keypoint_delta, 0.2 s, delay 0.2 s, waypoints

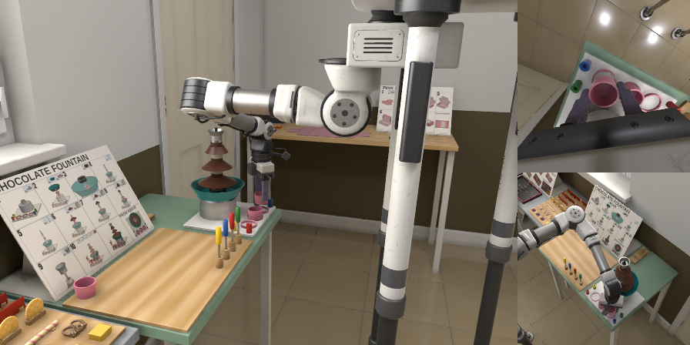R 10 490 1355, 1 100 0, 38 0 -93, 47. Base. Camera 562, 0 29 96, 100 0 0

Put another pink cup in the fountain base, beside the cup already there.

R500516499503500489495500512 B500500500
